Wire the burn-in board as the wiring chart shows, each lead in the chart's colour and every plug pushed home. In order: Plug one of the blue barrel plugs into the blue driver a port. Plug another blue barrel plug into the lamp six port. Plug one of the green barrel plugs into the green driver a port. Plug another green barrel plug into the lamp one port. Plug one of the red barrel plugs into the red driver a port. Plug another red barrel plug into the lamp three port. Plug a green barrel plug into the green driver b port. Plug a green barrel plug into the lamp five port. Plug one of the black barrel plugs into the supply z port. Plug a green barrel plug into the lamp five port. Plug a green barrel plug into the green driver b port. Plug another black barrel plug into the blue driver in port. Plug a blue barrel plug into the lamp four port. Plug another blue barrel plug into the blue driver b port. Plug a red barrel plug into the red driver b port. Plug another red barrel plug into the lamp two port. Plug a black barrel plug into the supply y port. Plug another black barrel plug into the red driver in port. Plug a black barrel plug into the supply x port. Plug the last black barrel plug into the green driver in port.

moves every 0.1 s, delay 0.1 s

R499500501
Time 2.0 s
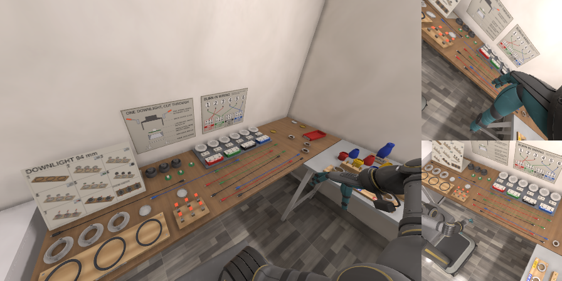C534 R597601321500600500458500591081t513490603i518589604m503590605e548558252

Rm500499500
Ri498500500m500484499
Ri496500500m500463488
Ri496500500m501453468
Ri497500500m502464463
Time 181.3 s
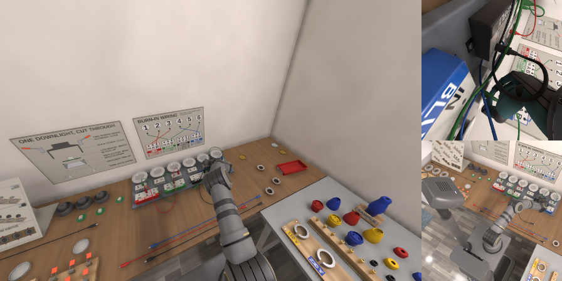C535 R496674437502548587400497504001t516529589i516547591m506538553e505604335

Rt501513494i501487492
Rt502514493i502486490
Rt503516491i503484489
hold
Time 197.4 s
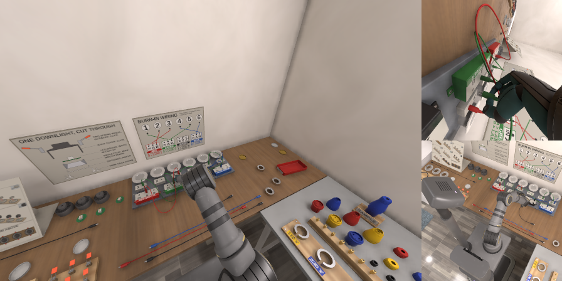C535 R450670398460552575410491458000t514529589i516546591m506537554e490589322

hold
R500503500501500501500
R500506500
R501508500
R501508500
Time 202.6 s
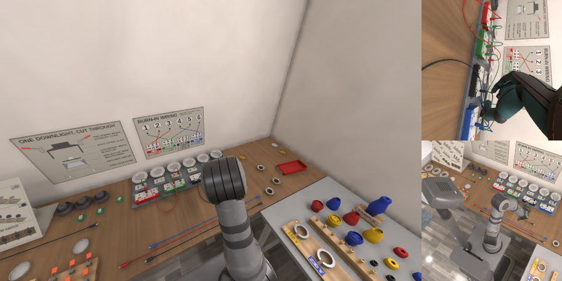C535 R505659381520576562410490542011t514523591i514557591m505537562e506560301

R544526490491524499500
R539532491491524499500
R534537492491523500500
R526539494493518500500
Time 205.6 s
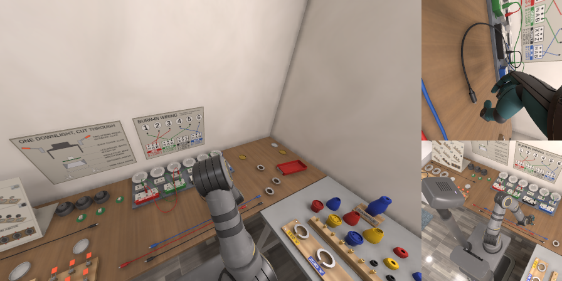C535 R530682371544584531442500581011t514523591i514557591m505537562e503571307

R501526500
R500517500
R500511500
R500507500
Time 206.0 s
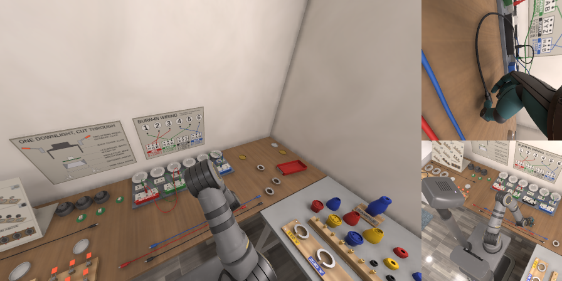C535 R528688375546584528447500585011t514523591i514557591m505537562e494578317

hold
hold
Rt501503499i501496499m500500499
Rt501507497i501493497m501500497
Rt501509496i501491496
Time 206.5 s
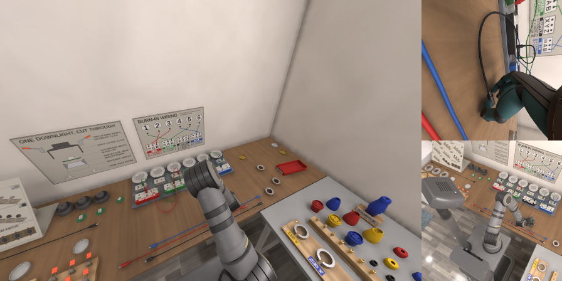C535 R528689375546584528447500585010t514524590i514556591m505537562e493580318

Rt501509497i501491497m500500497
Rt502512495i502489496m500500497
R500499501t501508497i501492498
R501495501t502510495i502490496m500500497
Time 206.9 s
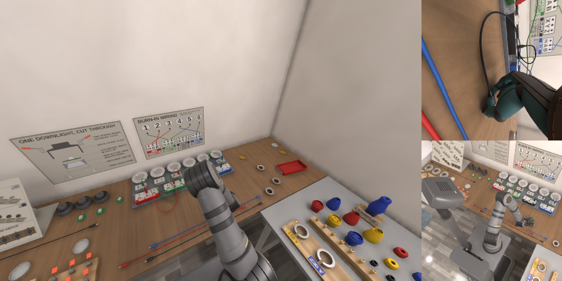C535 R528690374546584528447500585001t515530589i515550589m505537558e493580318

R501491501t502512494i502489494
R501484501t501511494m500500498
R500478500t500507496i501494496m500500498
R500473500t500504497i501496498m500500498
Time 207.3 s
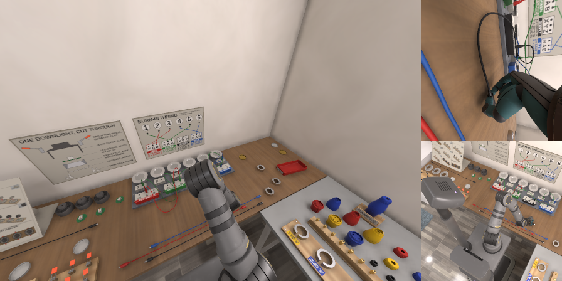C535 R528688375546584528447500585001t515530589i515550590m505537555e494578316

R500471500
R500478500t500507497i501493497m500501498
R501487500i501493498m500501499
hold
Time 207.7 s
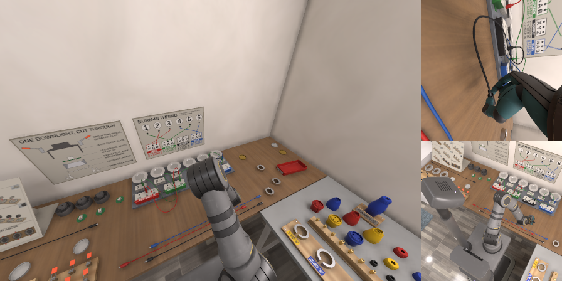C535 R528679375546584529447500585001t515530589i515550590m505537553e497570311

hold
hold
Rt501508497i501492496
R500498501500501501500
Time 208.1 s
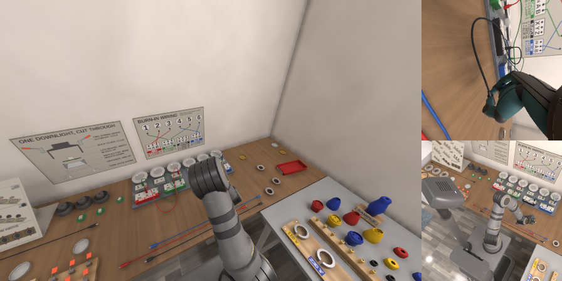C535 R528678374546584528447500585001t514530590i515549591m505538553e498569310

R500491502502505505500
R500483504504509511500
R500476505506513516500
R499473506507515519500
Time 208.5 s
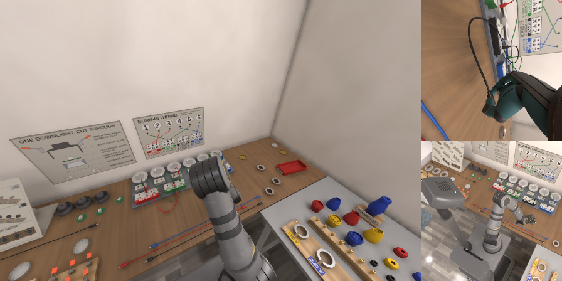C535 R528676375544585528451497587001t514530590i515549591m505538553e499568309

R498473507507516520500
R497474508507516520500
R497474511507517520500
R496475513507516519500
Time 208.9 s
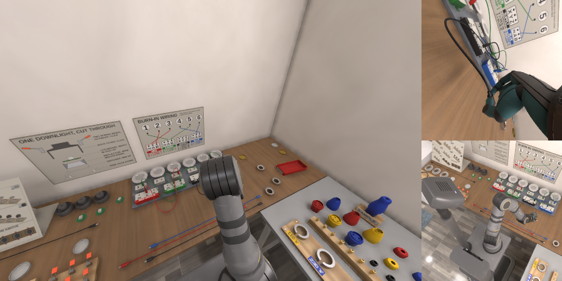C535 R527668377530591528468482593001t514530590i515549591m505538553e506562304

R495476515508517520500
R494478516508516520500
R493480518508516520500
R493481519507516519500
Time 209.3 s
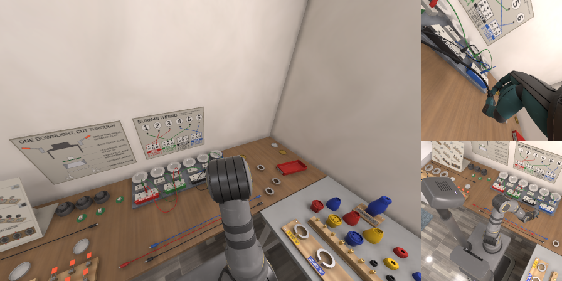C535 R527662377516594532490469595001t514530590i515549591m505538553e511561297

R492483521507516519500
R491484521507516520500
R491486522508516520500
R492488523508516520500t502509496i502491495
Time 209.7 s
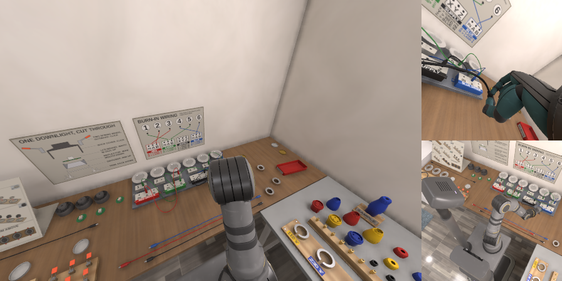C535 R524657384502593537513463592001t514530590i515549591m505538553e512561296

R491489524508516520500t502511495i502490494
R491490525507516520500t502509496i502491495
R491491525507517520500t502511495i502490494
R490492526507517520500t502513493i502488493
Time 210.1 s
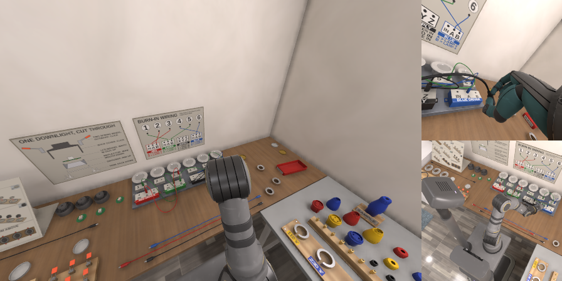C535 R519651395490588546537461584001t514530590i515549591m505538553e508560302

R490493526508516520500t503514492i503487491
R490494526508516519500t503516491i502485490
R490496526508516519500t503514492i500487491
R490497526507516520500t503516491i503485490
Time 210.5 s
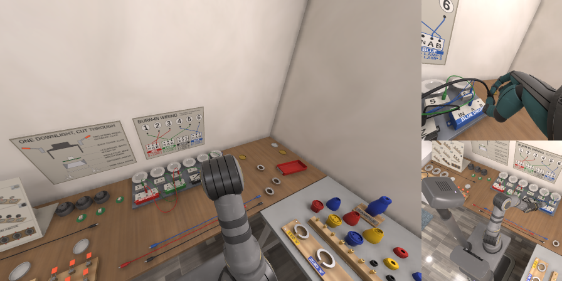C535 R516649403480581555560465572001t514530590i516549591m505538553e505563305

R490499527507516520500t503518489i504484489
R490501527507516520500
R490503526508516520500
R490506525508516520500e482522515
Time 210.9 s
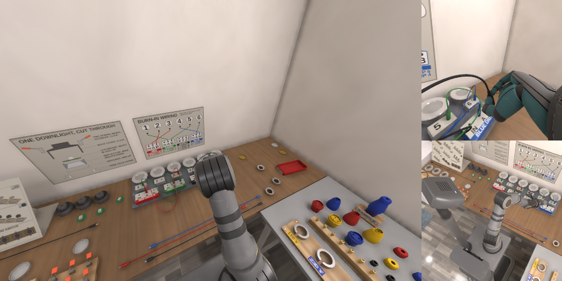C535 R513648412474572565578475558001t515530591i515549591m505538553e501567310

R491510524508517520500e483524516
R491516522507516519500
R493528519506513515500
R494540515504509511500
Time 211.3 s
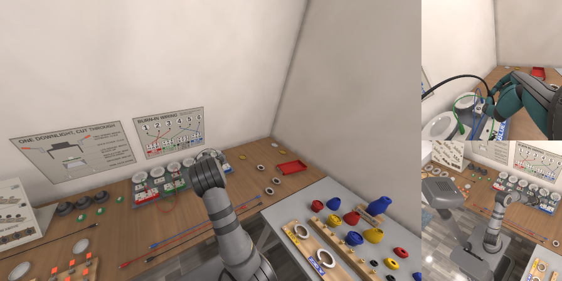C535 R510650420473560575590489542001t515530591i515549591m505538553e496574315

R497545510t502514492i503487492
R499544505501503503500t501509495i502491495m500500499
R500537502t501508496i502492496
R500529500
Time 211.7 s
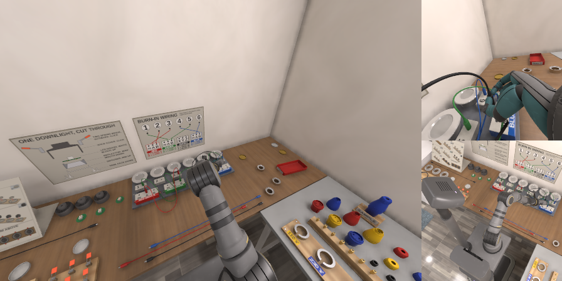C535 R508662424473555579594496534001t515530591i515549591m505538552e494584321

R500518500t500509495i501492496
hold
hold
hold
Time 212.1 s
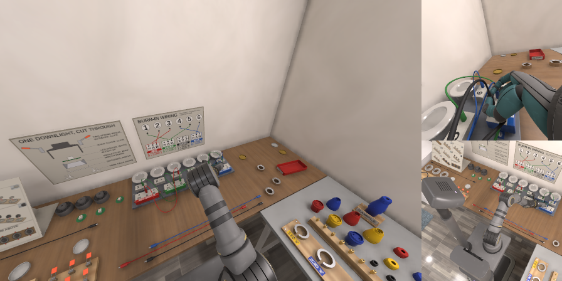C535 R508670424474555580594497533001t514530591i516549592m505538552e493589324

hold
hold
hold
R501503500500500502500
R501506500500500504500
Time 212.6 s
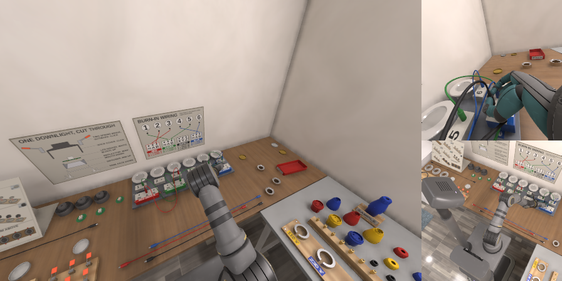C535 R508670424474555580594497533001t514530591i515549592m505538552e493589324

R501508500
R501508500
R500507500
R500506500
